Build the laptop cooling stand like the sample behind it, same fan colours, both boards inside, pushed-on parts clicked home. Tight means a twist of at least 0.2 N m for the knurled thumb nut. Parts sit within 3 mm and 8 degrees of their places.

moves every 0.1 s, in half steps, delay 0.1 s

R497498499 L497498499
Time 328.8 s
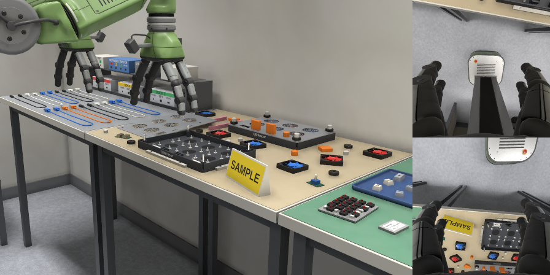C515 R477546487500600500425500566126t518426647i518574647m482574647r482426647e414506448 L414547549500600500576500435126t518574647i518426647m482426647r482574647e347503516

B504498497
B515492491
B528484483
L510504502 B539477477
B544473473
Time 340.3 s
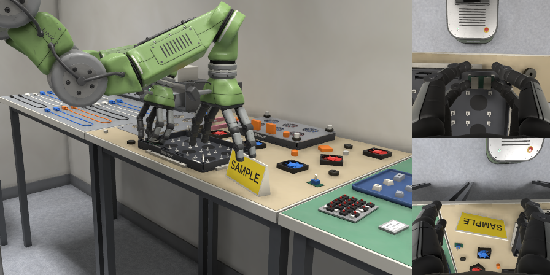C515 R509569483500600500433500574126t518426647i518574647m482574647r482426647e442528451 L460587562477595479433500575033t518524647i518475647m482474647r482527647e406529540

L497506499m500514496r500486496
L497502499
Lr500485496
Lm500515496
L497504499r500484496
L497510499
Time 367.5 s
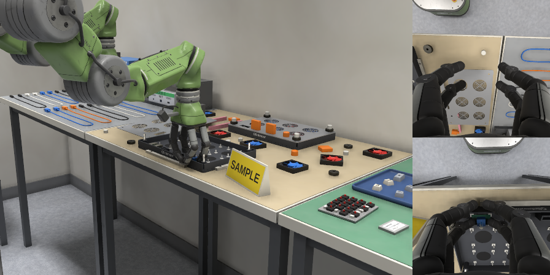C515 R489591529502600501433501574006t518488644i518509644m482519646r482480646e449531463 L418564615501600500433501574054t518535647i518465647m482465646r482535646e387522548

hold
R500530496498502505500
R500520496
R500512496
R499504494
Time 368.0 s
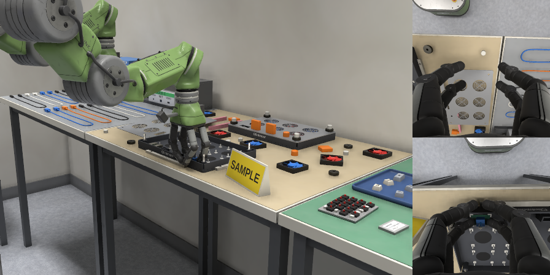C515 R489591529502600500433501574006t518488644i518509644m482518646r482479646e449531463 L418564615501600500433501574054t518535647i518465647m482465646r482535646e387522548

R500498496
R498496496
hold
R498498496
hold
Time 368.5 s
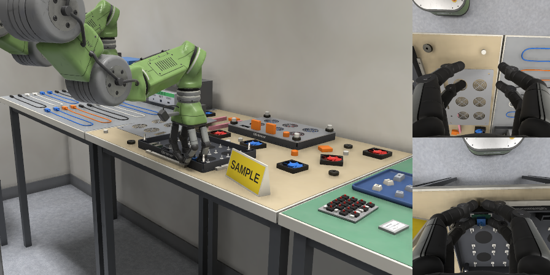C515 R489590529500600500433500574006t518488644i518509644m482519647r482481647e449531463 L419565616500600500433500574054t518535647i518465647m482465646r482535646e387522548

hold
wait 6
Rt500496501i500505501m500496498r500504498
Rt500489502i500514502m500504499r500496499
Rt500485502i500518503m500509500r500491500
Rm500510500r500490500
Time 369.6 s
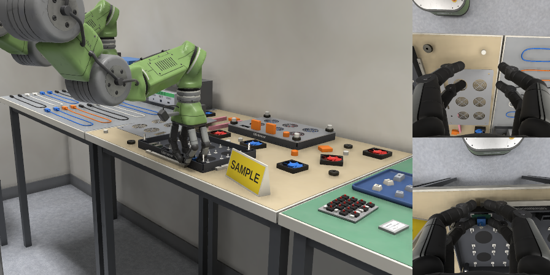C515 R489590529500600500433500574021t518480646i518517645m482520646r482480646e449531463 L419564616501600500433500574054t518535647i518465647m482465646r482535646e387522548

Ri500508501r500489501
Rm500503500r500490500
Rt500499500r500491500
R499496494
R499474494500502500500r500494501
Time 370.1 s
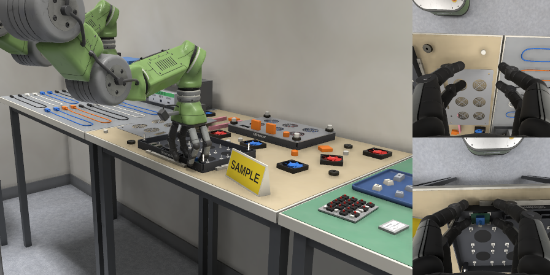C515 R489590529500600500433500574041t518472647i518528647m482529646r482471646e449531463 L419565616501600500433501574054t518535647i518465647m482465646r482535646e387522548

R508452492500510500500
R533434486500534500500
R564430481500556500500r500503500
R595448472500566500500r500505500e539476525
R615470468500570500500e551484528
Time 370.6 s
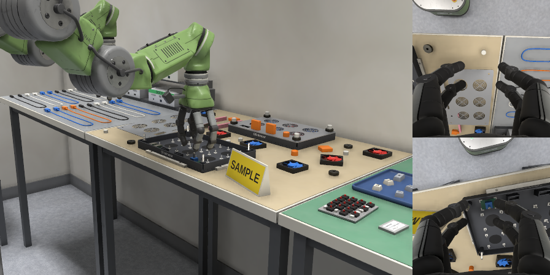C515 R498576526500600500456500590041t518472647i518528647m482529646r482468647e454525466 L419564615501600500433501574054t518535647i518465647m482465646r482535646e387522548

R624482464500572500500
R624482464500572500500
R624480464499572498500
R624480464499572498500
R624480464499572498500
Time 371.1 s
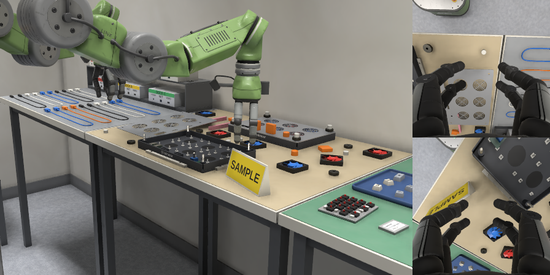C515 R531571518499600500520500598041t518472647i518528647m482529646r482471647e472518472 L419564616501600500433500574054t518535647i518465647m482465646r482535646e387522548

R622480465499572498500
R615482468501568497500
R598488471500558496500
R566504480498540496500
R535516489499524498500
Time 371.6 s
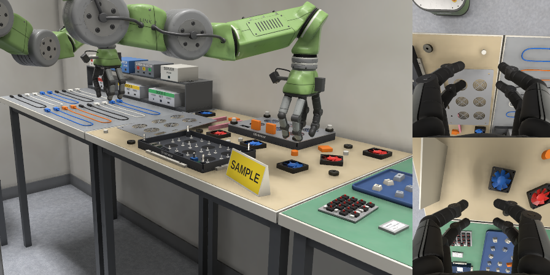C515 R560568509499600500571501570041t518472647i518528647m482529646r482471647e492508475 L419564616500600500433500574054t518535647i518465647m482465646r482535646e387522548

R512514497501510497500
hold
hold
hold
hold
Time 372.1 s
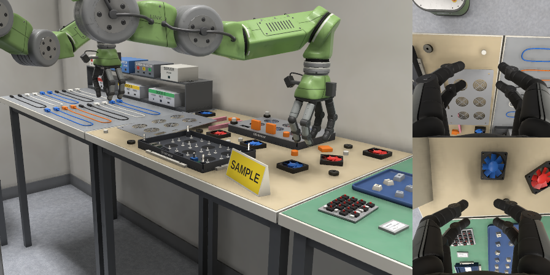C515 R563570509500600500576500565041t518472647i518528647m482529646r482471647e493508475 L419564616501600500433500574054t518535647i518465647m482465646r482535646e387522548

hold
B503500500
B508500500
B516500500
B524499500
B532499500
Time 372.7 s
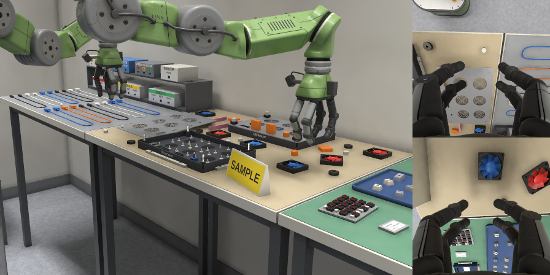C515 R566569511500600500576499565041t518472647i518528647m482529646r482471647e498508480 L422564618501600500433500574054t518535647i518465647m482465646r482535646e391522552

B539499500
B545500500
B549499500
B551499500
B553499500
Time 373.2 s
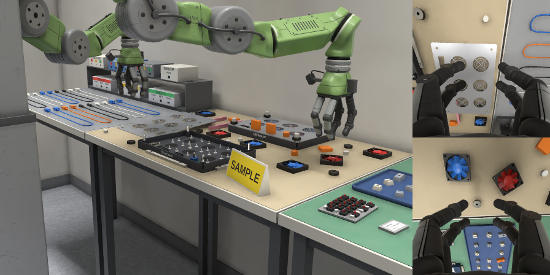C515 R583570527500600500576500565041t518472647i518528647m482529646r482471647e515508495 L439565633500600500433500574054t518535647i518465647m482465646r482535646e409522568

B555499500
B555499501
B553499501
B549500500
B545499500
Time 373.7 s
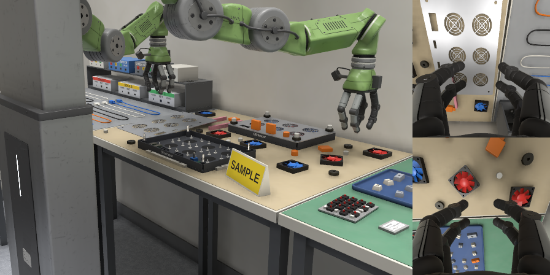C515 R605570546500600500576500565041t518472647i518528647m482529646r482471647e536508514 L461565652500600500433500574054t518535647i518465647m482465646r482535646e430522586

B540499500
B534499500
B527500500
B519500500
B511500500
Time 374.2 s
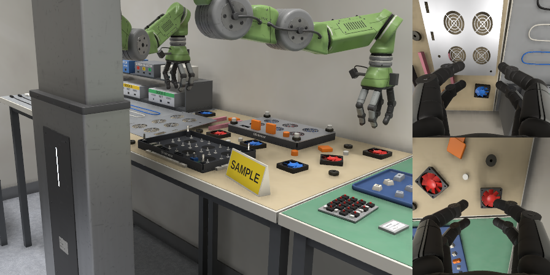C515 R619570558500600500576500565041t518472647i518528647m482529646r482471647e548508525 L474565664500600500433500574054t518535647i518465647m482465646r482535646e442522597

hold
hold
hold
hold
hold
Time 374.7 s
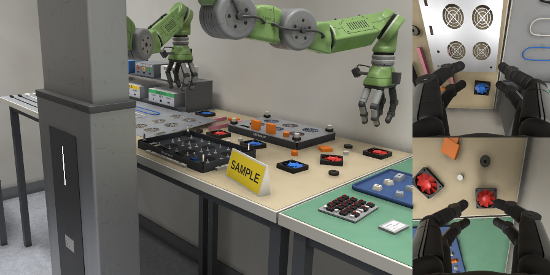C515 R619570558500600500576500565041t518472647i518528647m482529646r482471647e549508525 L475564665501600500433500574054t518535647i518465647m482465646r482535646e443522598

hold
hold
hold
hold
hold
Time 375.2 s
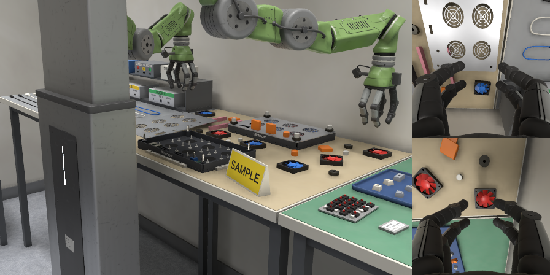C515 R620570559500600500576500565041t518472647i518528647m482529646r482471647e549508525 L475565665500600500433500574054t518535647i518465647m482465646r482535646e443522598

R500506500t500498500i500502499m500502500r500499499
R506518504t500493500i500507499m500507500r500493499
R509528505t500487500i500513500m500513500r500488500
R511532506t500487500i500514500m500513500r500486500
R509534505500502500500
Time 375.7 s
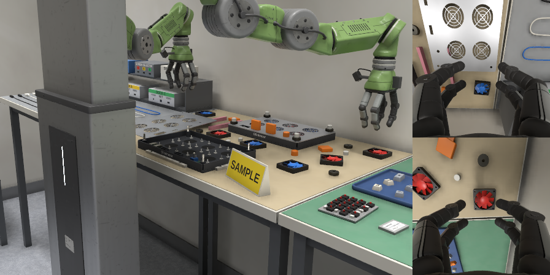C515 R621574560500600500576500565059t518462647i518537647m482537646r482463647e552509526 L475565665500600500433500574054t518535647i518465647m482465646r482535646e443522598

R506532504m500505500r500495500
R501526502
R497518499
R497508499
hold
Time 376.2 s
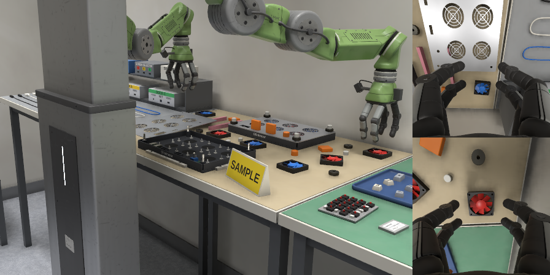C515 R622582561500600500577500564072t518456647i518544646m482544646r482456647e553510527 L475564665500600500433500574054t518535647i518465647m482465646r482535646e443522598

hold
hold
R500514496
R502528495
R499536494
R500536496
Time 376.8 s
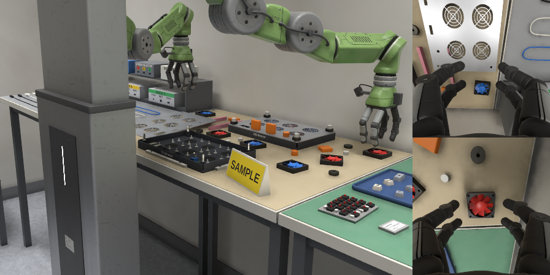C515 R623586560500600500577500564072t518456647i518544646m482544646r482456647e554511527 L475564665501600500433500574054t518535647i518465647m482465646r482535646e443522598

R500534496
R499526498
R497514499
hold
hold
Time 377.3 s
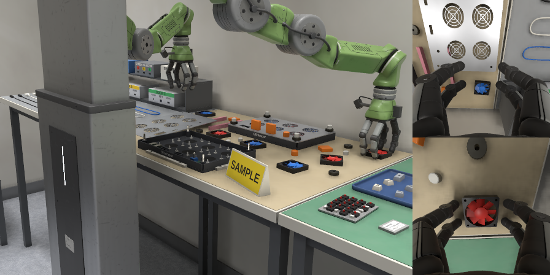C515 R623593560500600500577500564072t518456647i518544646m482544646r482456647e555512528 L475564665500600500433500574054t518535647i518465647m482465646r482535646e443522598

hold
Rt500506500i500494500m500494500r500506500
Rt500511500i500488500m500489500r500511500
Rt500505500i500493500m500493500r500507500
Rt500518497i500474495m500474495r500526495
Rt500531490i500457484m500457484r500543484
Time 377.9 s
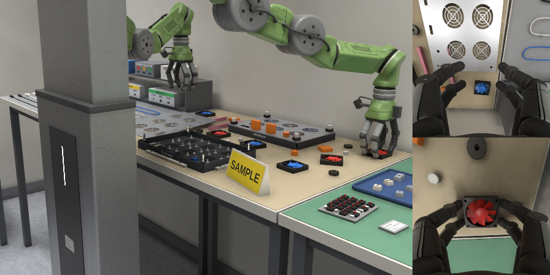C515 R623593560500600500577500564058t518463647i518537646m482537647r482463647e555512528 L475564665500600500433500574054t518535647i518465647m482465646r482535646e443522598

Rt500540483i500446473m500446473r500554472
R497486499t500538484i500448475m500449475r500552474
R497464499t500535487i500451478m500451478r500548478
R486440504500488500500t500532488i500454480m500454480r500545481
R465422515500468500500t500530490i500456482m500456482r500543483
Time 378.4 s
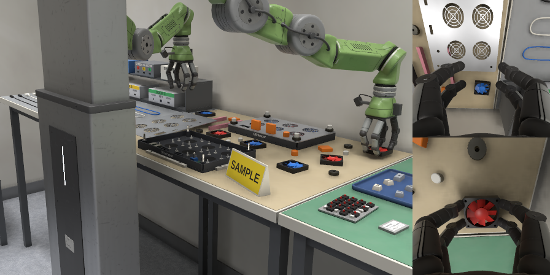C515 R623590560500600500577500564053t518466646i518535646m482535646r482466646e554511527 L475564665500600500433500574054t518535647i518465647m482465646r482535646e443522598

R436428528500454500500t500529490i500457483m500457483r500541484
R407450542500446500500t500529491i500458484m500458484
R389474550498444501500t500528491r500540485
R385484552499444503500e429526502
R385486552499444503500e435524502
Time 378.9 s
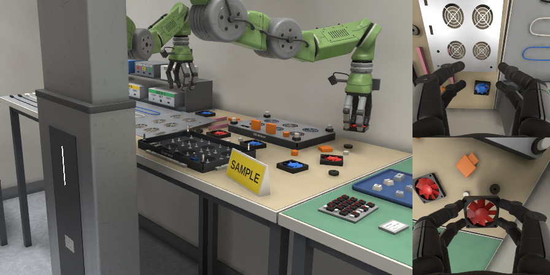C515 R602575569501600500542500591053t518466646i518535646m482535646r482466646e535516527 L475564665500600500433500574054t518535647i518465647m482465646r482535646e443522598

R385488552499444503500
R383486553499442503500
R383488553501442502500
R383486553501444502500
R383486553499444503500
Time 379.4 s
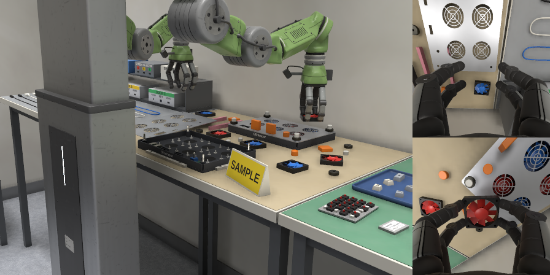C515 R572571583501600500492500600053t518466646i518535646m482535646r482466646e519519526 L475565665500600500433500574054t518535647i518465647m482465646r482535646e443522598

R383486553499444503500
R383488553501444502500
R391488549501446502500
R398488546499450503500
R421498534499460503500
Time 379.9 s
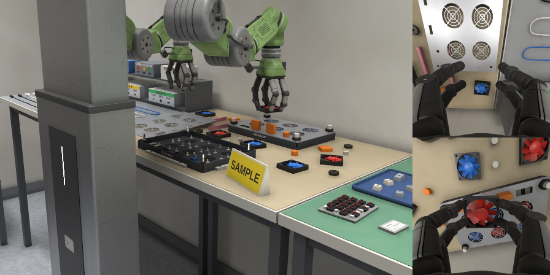C515 R543568597501600500445501584053t518466646i518535646m482535646r482466646e510519528 L475565666500600500433500574054t518535647i518465647m482465646r482535646e443522598

R452516521501474502500e489514509 Le501498502
R477520508501488502500e495516504
R492510501501496502500e499508503
hold
hold
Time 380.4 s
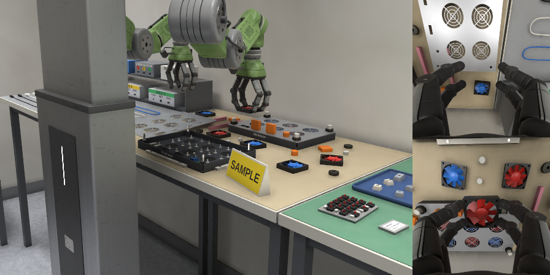C515 R534570601500600500432500573053t518466646i518535646m482535646r482466646e508521529 L475565666501600500433500574054t518535647i518465647m482465646r482535646e443522598

hold
hold
B499500500
B491499499
B479498498
B471498497
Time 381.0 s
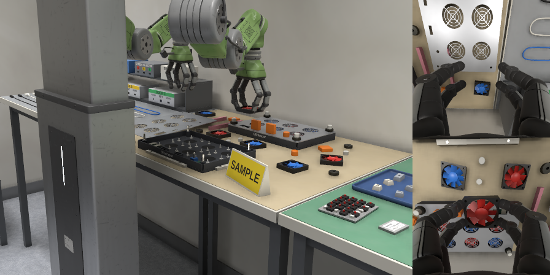C515 R533571600500600499432500574053t518466646i518535646m482535646r482466646e506521526 L475565665500600499433501574054t518535647i518465647m482465646r482535646e441522595

B475499497
hold
hold
hold
hold
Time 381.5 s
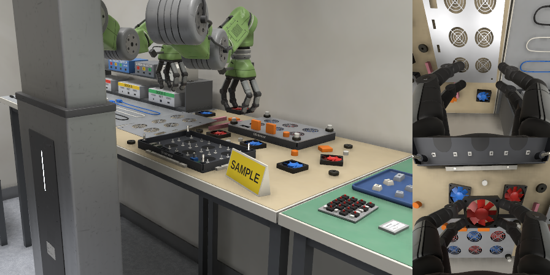C515 R526569592501600500433500574053t518466646i518535646m482535646r482466646e501521522 L468564657501600500433500575054t518535647i518465647m482465646r482535646e437522591

hold
hold
hold
hold
hold
